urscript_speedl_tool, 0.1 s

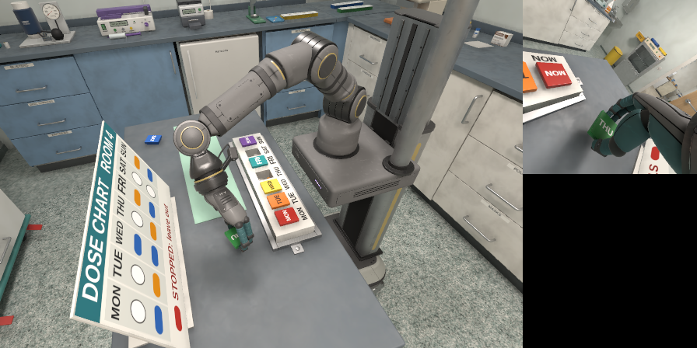R -60 481 346, 1 100 -1, 60 -2 -80, 41, tips 13 13 104, 18 66 105, 3 66 106. Base. Camera 536, -2 67 74, 100 2 0

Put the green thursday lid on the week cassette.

speedl(in_tool([0.031, 0.017, -0.031, 0.01, -0.02, 0.62]), a=5)
rq_move(173)
set_thumb([0.000, 0.000, 0.000])
set_index([0.000, 0.000, 0.000])
set_middle([0.000, 0.000, 0.000])
set_base([0.000, 0.000, 0.00])
